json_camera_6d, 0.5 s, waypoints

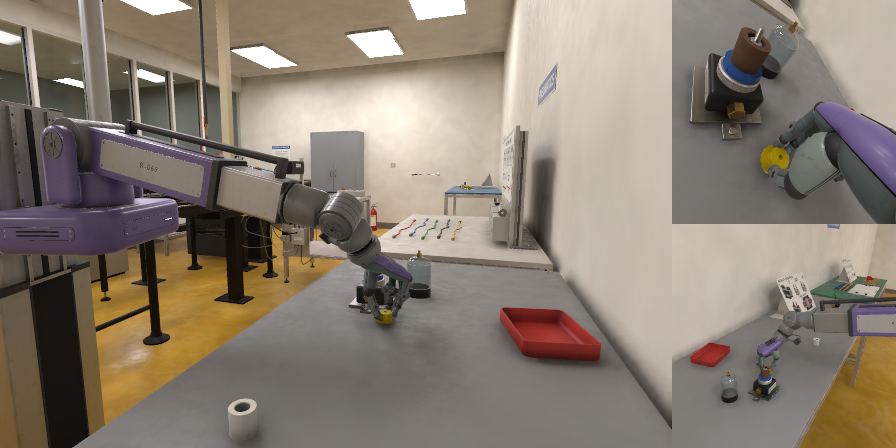R 99 174 787, 0 99 15, 88 -7 48, 19, tips 15 29 122, 24 63 123, 6 64 123, -8 29 64, -17 31 56. Base. Camera 312, -1 -99 -14
{"arm": {"position": [0.099, 0.174, 0.787], "rotation": [-0.481, -0.127, 0.867, 0.877, -0.074, 0.475], "gripper": 0.019, "thumb": [0.015, 0.029, 0.122], "index": [0.024, 0.063, 0.123], "middle": [0.006, 0.064, 0.123], "ring": [-0.008, 0.029, 0.064], "little": [-0.017, 0.031, 0.056]}, "base": [0.000, 0.000, 0.000]}

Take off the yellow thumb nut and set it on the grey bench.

{"arm": {"position": [0.099, 0.182, 0.788], "rotation": [-0.482, -0.127, 0.867, 0.876, -0.073, 0.476], "gripper": 0.023, "thumb": [0.015, 0.027, 0.122], "index": [0.024, 0.066, 0.123], "middle": [0.006, 0.066, 0.123], "ring": [-0.008, 0.029, 0.064], "little": [-0.017, 0.031, 0.057]}, "base": [0.000, 0.000, 0.000]}
